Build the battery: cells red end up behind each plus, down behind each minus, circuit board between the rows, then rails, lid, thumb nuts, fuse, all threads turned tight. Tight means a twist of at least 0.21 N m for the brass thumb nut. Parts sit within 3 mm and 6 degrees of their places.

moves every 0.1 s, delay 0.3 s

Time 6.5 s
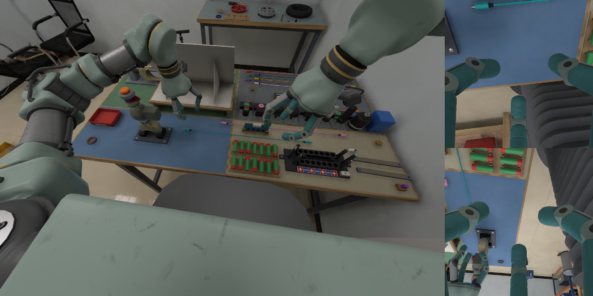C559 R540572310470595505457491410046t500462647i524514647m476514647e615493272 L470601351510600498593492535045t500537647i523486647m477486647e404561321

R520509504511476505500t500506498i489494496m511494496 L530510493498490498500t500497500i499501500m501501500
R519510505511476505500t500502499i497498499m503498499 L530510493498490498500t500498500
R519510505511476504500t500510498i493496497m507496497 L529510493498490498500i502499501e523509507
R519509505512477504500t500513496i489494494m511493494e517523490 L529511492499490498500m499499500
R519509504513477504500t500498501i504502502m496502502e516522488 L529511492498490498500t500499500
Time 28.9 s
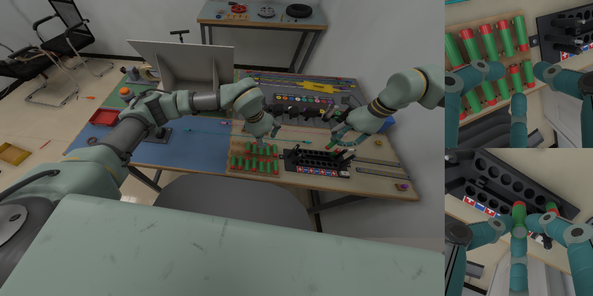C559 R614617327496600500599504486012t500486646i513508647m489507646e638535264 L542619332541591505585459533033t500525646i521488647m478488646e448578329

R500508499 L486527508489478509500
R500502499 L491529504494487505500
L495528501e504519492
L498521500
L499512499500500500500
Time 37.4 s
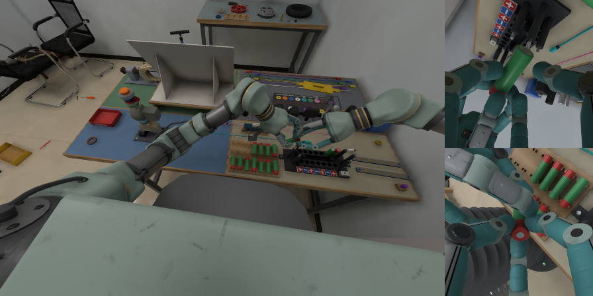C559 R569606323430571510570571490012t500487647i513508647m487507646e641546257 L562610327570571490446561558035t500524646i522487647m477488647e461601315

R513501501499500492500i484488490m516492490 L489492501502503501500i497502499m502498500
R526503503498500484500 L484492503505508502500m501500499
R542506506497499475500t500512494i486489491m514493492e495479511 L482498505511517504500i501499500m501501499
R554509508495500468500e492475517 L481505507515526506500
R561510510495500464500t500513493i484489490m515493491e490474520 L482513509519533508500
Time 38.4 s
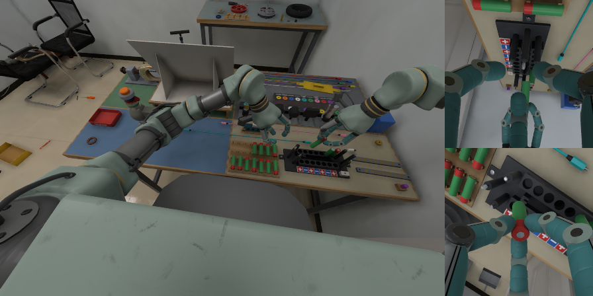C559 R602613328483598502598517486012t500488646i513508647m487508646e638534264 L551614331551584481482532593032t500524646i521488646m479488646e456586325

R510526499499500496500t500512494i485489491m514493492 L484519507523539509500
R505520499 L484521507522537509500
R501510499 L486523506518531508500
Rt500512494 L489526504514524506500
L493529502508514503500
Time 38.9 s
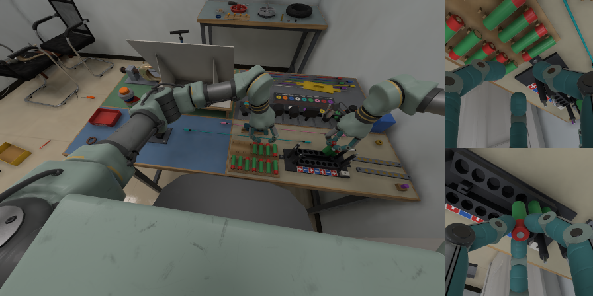C559 R612624328500600499599500486012t500487647i513508647m487508646e636538268 L543623336527596490540498591033t500524646i521488646m479488646e457573330

L496528501504507501500
L498522499
L499513498501500500500
L499505499
hold
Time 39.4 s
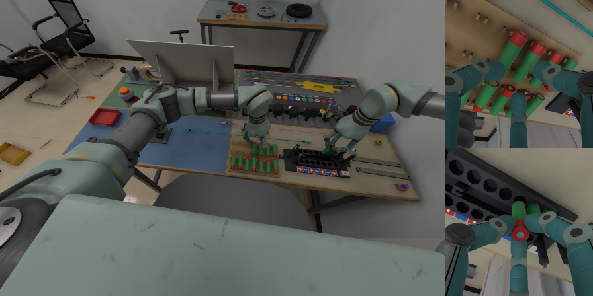C559 R612625328500600500599500486012t500487647i513508647m487508646e636538268 L540636337520598497561490579033t500524646i521488646m479488646e458575329

L499499499
hold
R499499499
L499499499
R499500499 L499502499
R499501500 L499507499
R499504501 L499512499
R499506501 L499514500
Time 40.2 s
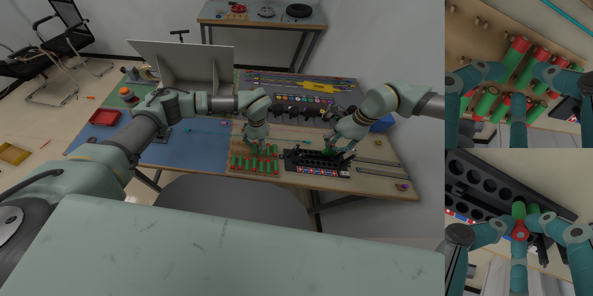C559 R612625328500600500599500486012t500487647i513508647m487508646e636538268 L540638337520598497560490579033t500524646i521488646m479488646e458576329

R499507500 L499513500
R499506499 L500510500t500496500i497501500m503502500
R498506499 L500507499t500495500i496502500m504503500
R498507498 L500504499t500495500
R498508498 Lt500496500i496502500m504503500
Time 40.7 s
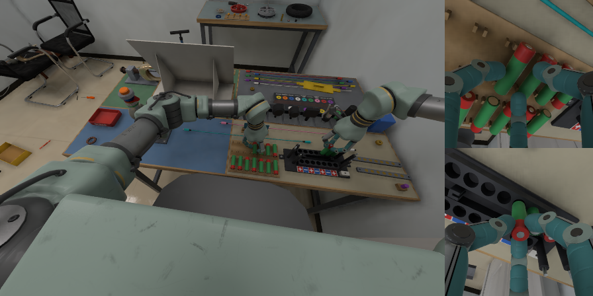C559 R612628329500600499599500486012t500487647i513508647m487508646e636540269 L540644338520598497560490579032t500524646i521488646m479488646e459580327

R498508498 L500500499t500495500i501499500m504502500
R498507499 L501500498t500495500m504503500
R498505499 Lt500495500m504503500
L501500499m504503500
L501500499t500501500m504503500
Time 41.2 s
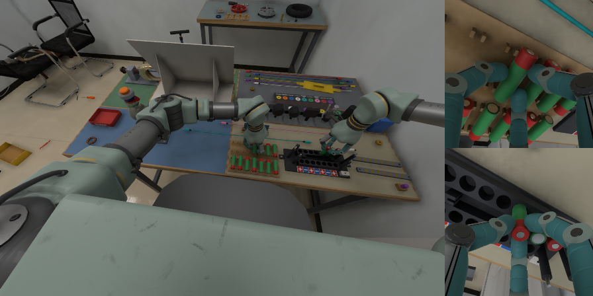C559 R612632329500600500599500486012t500487647i513508647m487508646e636542270 L540646338520598497560490579023t500518647i519489647m484491647e459581327

Li499500500m505503500
Li499500500m505503500
Li500500501m505503499
Lm506503499
Lt500499499i497501499m505502497
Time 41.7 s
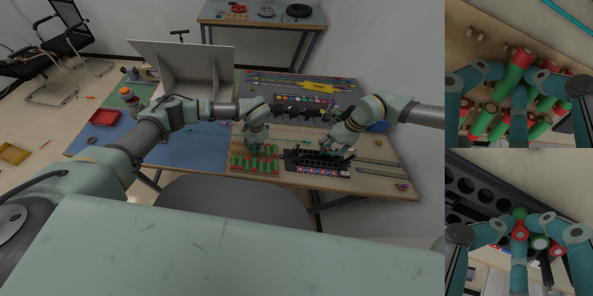C559 R612634329500600500599500486012t500487647i513508647m487508646e636543270 L541646338520598497560490579018t500515646i521488646m489494647e460581327

Lt500494497i491505496m511505493
Lt500490495i485508493m516508489
Rt500509496i489492494m511495495 Lt500489495i483509492m517508489
Rt500503498i496497498m504498498 L499497499m515506491
Rt500499500i501500500m499500500 L499494499
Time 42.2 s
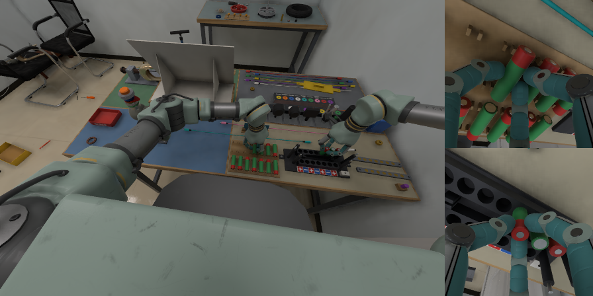C559 R612634329500600500599500486012t500487647i513508647m487508646e636543270 L541646338520598497560490579015t500513645i521488646m492497646e460581327

Rt500498500i502501500m498501500 L498489500499497499500t500495497i486507494m512504493
Rt500497500i503502500m497502500 L498483500496494498500t500496498i488506495m509503495
R499496499 L498476500491485496500
R499493499t500497500i503502500m497502500 L500470498486477494500t500496498e491504499
R497483499t500492500i506503500m494503500 L504466496482469493500
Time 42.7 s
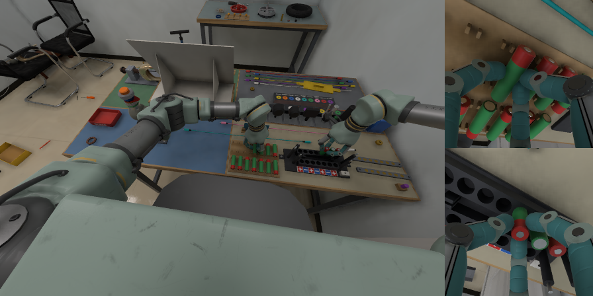C559 R612634329500600500599500486017t500485647i515509647m485509646e635543270 L541644338521598497559490580010t500510644i521489646m494500645e459580327

R493473498501500502500m496502500 L509465493479464491500
R484461497502500508500i503502499m497502500 L516466490478462491500t500495498m511503494
R475453494502500515500 L520468487477461490500t500494497i486508494m512504493
R464450490503500524500 L523469485477461490500t500493496i484509493m514505492
R458451488504500531500 L524470484477461490500t500492496i483509492m515505491
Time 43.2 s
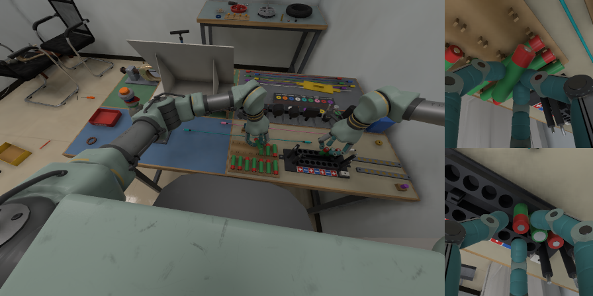C559 R611628328498600500599502486031t500477647i521512647m480512646e637539267 L544630336535592485519509598011t500510644i521489646m494500645e455583326

R454452486505500535500 L524471484477461490500
R453454486505500536500 L523472485478462491500
R455462488504500533500 L520475487481467492500e514527481
R458474491503500528500 L516479489485473493500e514521483
R464491495502500518500 L509486493490483495500e510514488
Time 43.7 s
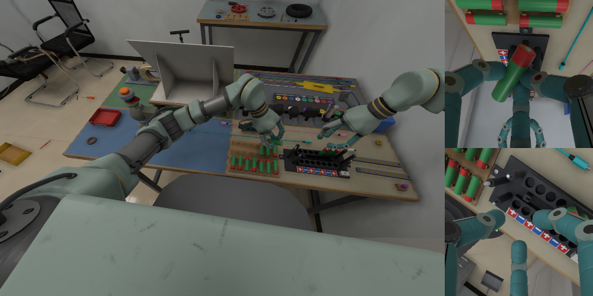C559 R592606324457590506589543488032t500476647i521512646m479512646e642540254 L555617330559579483465544583010t500510644i521489646m494500645e457595320

R471505498501500510500 L504492496495491497500
R480511500 L500497498498497499500
R487510500500500502500
R493505500
hold
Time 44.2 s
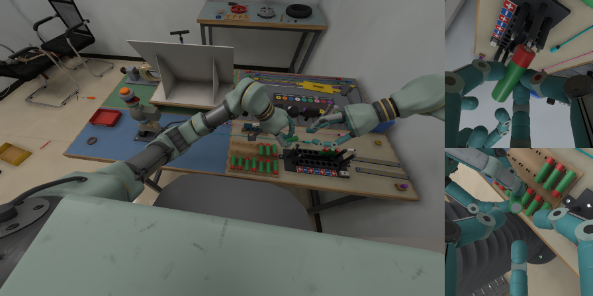C559 R575599322431571509571570490033t500476647i521512646m479512646e643545253 L562610327570571490446561558010t500510644i521489646m494500645e461601315

hold
hold
hold
R496501499
R493504500
R490507500499499500500
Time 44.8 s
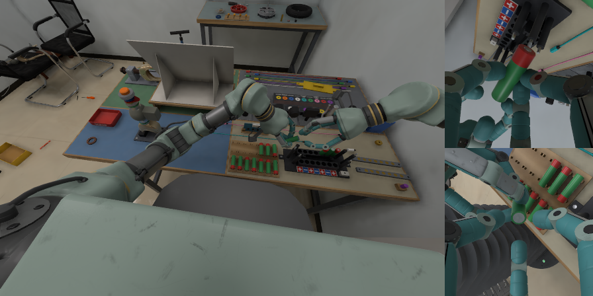C559 R573601322430570509570571490033t500476647i521512646m479512646e642546253 L562610326570571490446561558010t500510644i521489646m494500645e461601315

R489508501498499501500t500505499i497498500m503498500
R489508501t500506499m504498500
R491506501m504498500
R494502500499500500500t500504500i497498500m504498500
R497500499t500504500i497498500m504497500
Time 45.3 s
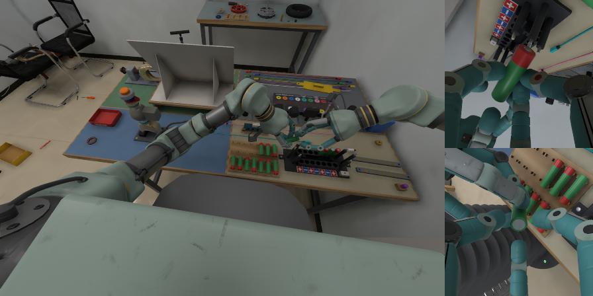C559 R570605323429570508569571490027t500479646i519511646m481511646e641547257 L562610326570571490446561558010t500510644i521489646m494500645e461601315

Ri497498500m504497500
Rt500504500i496498500m504497500
Rt500500501i496498500m504498500 Lm515504491
Rt500499500i496498500m501500500 Lt500494497i487507495m511503494
Rt500503498i496498498m505497497 Lt500498499i496502498m504501498
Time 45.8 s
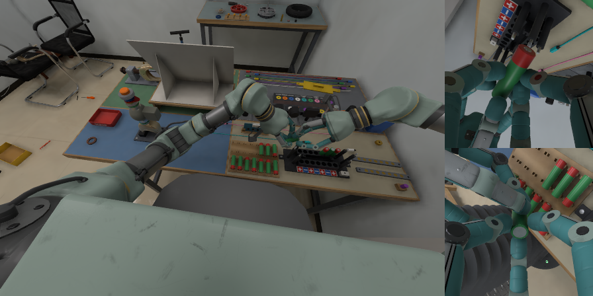C559 R568606323429570507569571489017t500484646i515509646m486508647e641547258 L562610326570571490446561558010t500510644i521489646m494500645e461601315

Rt500511495i490494494m512493493 Lt500501500i501500500m499500500
Rt500513494i487492492m515491491 Lt500502500i502499500m498499500
Rm514492492 Lt500503500i502499500m497498500
Lt500504500i503498500m497498500
Rt500510495 Lt500509501i506496500m486490501
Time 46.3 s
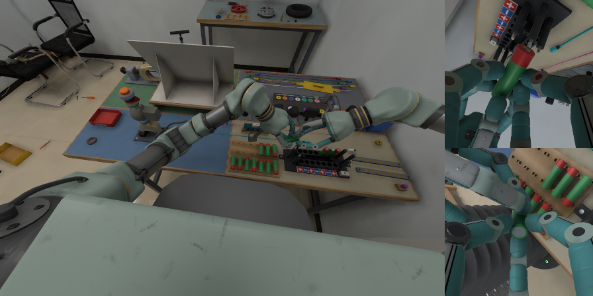C559 R568606323429570507569571489013t500486646i513508646m488507646e641547258 L562610326570571490446561558014t500512645i523488647m493499645e461601315

Lt500509501i504497500m488490501
Lt500508501i500499500
Lt500504501i496502500
Lt500502501i495503500m497496501
Lt500501501i495503500
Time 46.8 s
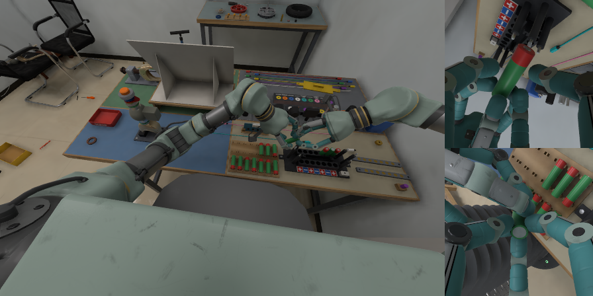C559 R568606323429570507569571489013t500486646i513508646m488507646e641547258 L562610326570571490446561558033t500522646i527485647m481491646e461601315

Lm498496501
hold
Lm498496502
Li499500500
hold
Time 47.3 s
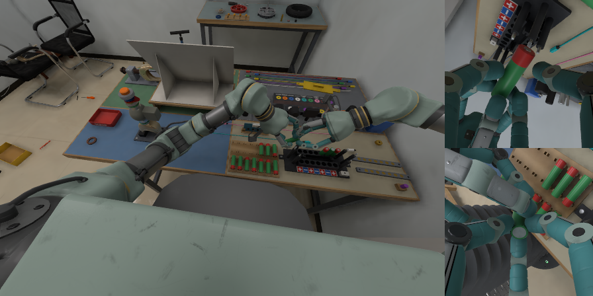C559 R568606323429570507569571489013t500486646i513508646m488507646e641547258 L562610326570571490446561558033t500524647i522488647m479489646e461601315

R499499499500500499500i490491493m513492492 L497496499
R502499500500500497500 L495494499m500496501
R511501502500500491500e498490506 L490491501502503501500m501497500e500498502
R523503504499500484500 L486492503505508502500e492488510
R537507507497500474500 L485498505510517504500m501502499
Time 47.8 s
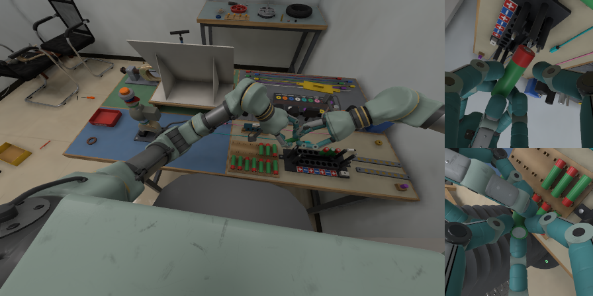C559 R569606323430571507570570489013t500486646i513508645m488507646e641547258 L561609326570571490446561558034t500524647i521487647m477487648e460601315

R549510509496500466500t500511494i488491493m513492492 L486505507515525506500
R555512511496500461500t500512494i487491492m515491491 L489512508519533508500
R557513510496500461500t500514493i485490491m516490490 L490516509521537509500
R550516508497500466500t500515492i483489489m518489488 L491518509522539510500m500501500
R540520506498500474500 L491519508523539510500
